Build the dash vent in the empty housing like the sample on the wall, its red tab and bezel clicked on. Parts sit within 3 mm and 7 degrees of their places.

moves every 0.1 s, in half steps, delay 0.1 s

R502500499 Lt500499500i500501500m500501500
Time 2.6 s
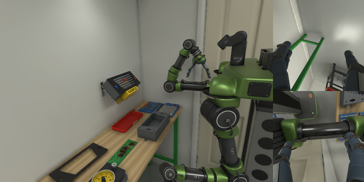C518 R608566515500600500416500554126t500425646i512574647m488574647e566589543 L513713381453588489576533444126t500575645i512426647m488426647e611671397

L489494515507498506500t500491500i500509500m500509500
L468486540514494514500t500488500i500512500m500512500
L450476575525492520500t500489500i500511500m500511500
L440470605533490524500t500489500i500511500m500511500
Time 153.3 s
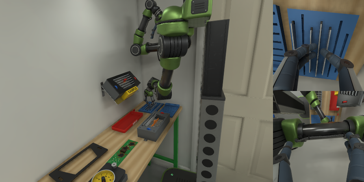C518 R549491555500600500409500541126t500425646i512574647m488574647e502514576 L522644581506600496415507551009t500513645i512488647m488488647e539584488

hold
hold
hold
hold
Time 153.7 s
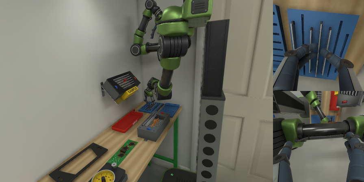C518 R549491555500600500409500541126t500425646i512574647m488574647e502514576 L522644581506600497415507551009t500513645i512488647m488488647e539584488

hold
L499508498
L499516498
L499522498
L501522497t500496500i500504500m500505500
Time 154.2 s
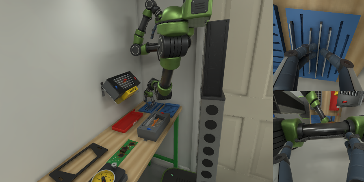C518 R549491555500600500409500541126t500425646i512574647m488574647e502514576 L522647582506600497415507551009t500513645i512488647m488488647e539584488

L500518496t500495500i500505500m500506500
L501512497t500495500i500505500
Lt500495500i500505500m500505500
Lt500497498i500503498m500504498
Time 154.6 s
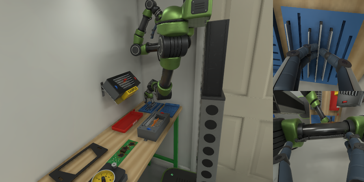C518 R549491555500600500409500541126t500425646i512574647m488574647e502514576 L522649581506600497415507552000t500509646i512492647m488492648e539584488

Lt500492496i500507497m500508496
Lt500486492i500511494m500512493
Lt500485492i500511495m500513494
L501496497i500512495
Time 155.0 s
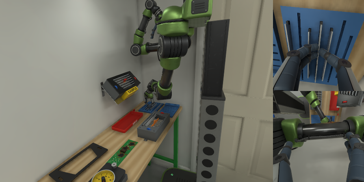C518 R549491555500600500409500541126t500425646i512574647m488574647e502514576 L522649581506600497415507552000t500508644i512493646m488493646e539584488

L500478496
L499456492t500487494
L494432474501500502500
L492416452504500505500
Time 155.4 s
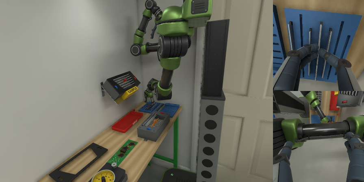C518 R549491555500600500409500541126t500425646i512574647m488574647e502514576 L522644580505600497415506552000t500507644i512493646m488493647e539585486

L491408420505500507500
L489412395505500509500
L492436368505500507500
L495464354
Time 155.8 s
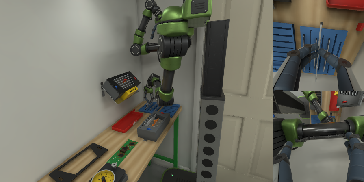C518 R549491555500600500409500541126t500425646i512574647m488574647e502514576 L520629565501600501414501552000t500507644i512493646m488493647e540593472

L496488345
L497498342
L496502341
L497502342
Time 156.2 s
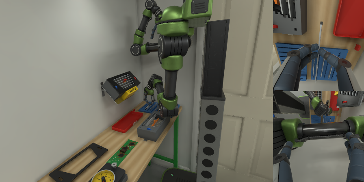C518 R549491555500600500409500541126t500425646i512574647m488574647e503514577 L519628539501600501414500552000t500507644i512493646m488493647e541600448

L497502342
L500502344
L499502346
L499502353
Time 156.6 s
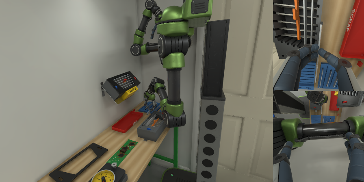C518 R548491555500600500409500541126t500425646i512574647m488574647e503514577 L518628513501600501414500552000t500507644i512493646m488493647e544600422

L499502370
L499504391
L499510419
L499516442
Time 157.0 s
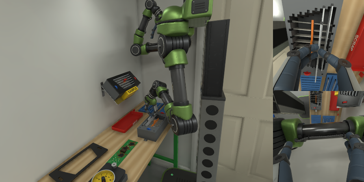C518 R548491555500600500409500541126t500425646i512574647m488574647e503514577 L517629493501600501414500552000t500507644i512493646m488493647e549594401

L500514466
hold
hold
hold
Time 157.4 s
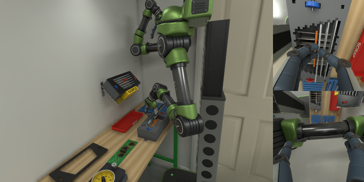C518 R548491555500600500409500541126t500425646i512574647m488574647e503514577 L517631489501600501414500552000t500507644i512493646m488493647e551592397

hold
hold
L504500500
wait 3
L503504501497500497500i500513494m500513494
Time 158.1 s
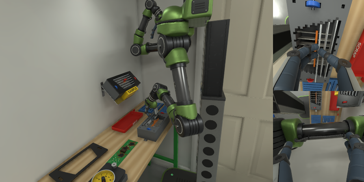C518 R548491555500600500409500541126t500425646i512574647m488574647e503514577 L517631489501600501414500552000t500507644i512493646m488493647e550592397

L503508501494502496500
L503510501496502495500
L503510501
L502508499501500497500
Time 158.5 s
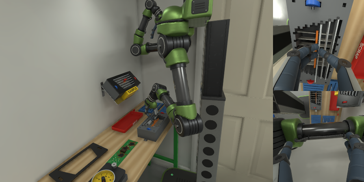C518 R548491555500600500409500541126t500425646i512574647m488574647e503514577 L517633489503600498415504552000t500507644i512493646m488493647e551593398

L501508497
L503506497502498499500
L503506497502498499500
hold
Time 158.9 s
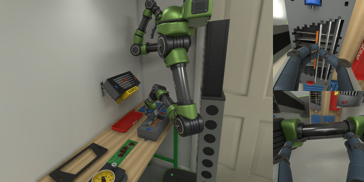C518 R548491555500600500409500541126t500425646i512574647m488574647e503514577 L517634489504600499414504552000t500507644i512493646m488493647e551592398

L500502496
L499502498498500501500
L499502498497500503500
L502502499497502503500
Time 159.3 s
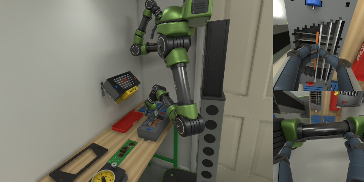C518 R548491555500600500409500541126t500425646i512574647m488574647e503514577 L517634488504600499414504551000t500507644i512493646m488493647e551592398

hold
L503500501498502501500
L503500501498500501500
hold
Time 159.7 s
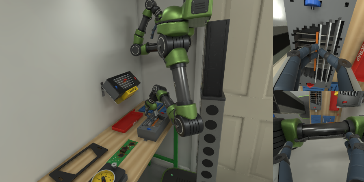C518 R548491555500600500409500541126t500425646i512574647m488574647e503514577 L517635488503600497415504552000t500508644i512493646m488493647e550593398

hold
hold
Lt500494497i500507497m500507497
Lt500501500i500501500m500501500
L504498499t500501500i500498500m500498500
